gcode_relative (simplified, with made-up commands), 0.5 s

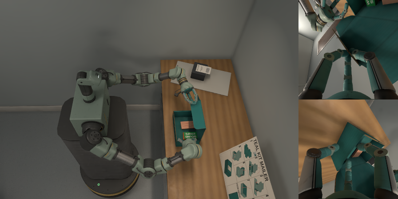R 597 -133 933, 0 57 -82, -1 82 57, 54, tips 0 -35 147, 30 18 147, -30 18 147. L 654 84 1072, 36 -90 -23, 17 30 -94, 0, tips 0 11 147, 4 -4 144, -5 -4 147. Base. Camera 343 -770 2356, 1 57 -82, 100 -2 0

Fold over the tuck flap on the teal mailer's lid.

T1 G91 G1 X0.0 Y0.0 Z0.0 A0.0 B0.0 C0.0 S53.1
T1 M100 (middle) 1.5 -1.0 -1.1
T2 G91 G1 X-1.1 Y0.5 Z2.9 A-1.3 B3.2 C0.0 S41.9
